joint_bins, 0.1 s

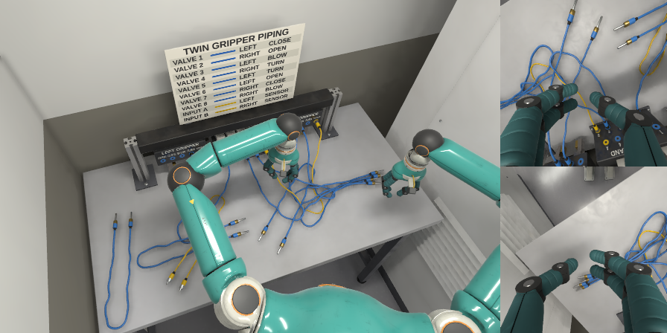R joints 129 69 -86 99 112 -92 -32, 499 -182 203, -1 0 -100, 1 100 0, 15, tips 0 -16 146, 12 16 146, -12 16 147. L joints 117 66 -68 99 105 -101 -29, 503 175 201, 0 0 -100, -1 100 0, 15, tips 0 17 146, 12 -16 146, -12 -15 147. Torso joints 406. Base. Camera -127 199 1128, 57 7 -82, 14 -99 2

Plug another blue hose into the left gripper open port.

128 128 128 128 128 128 128 31 128 128 128 128 128 128 128 128 128 125 135 130 135 129 128 122 31 128 128 128 128 128 128 128 128 128 128 128 128 128
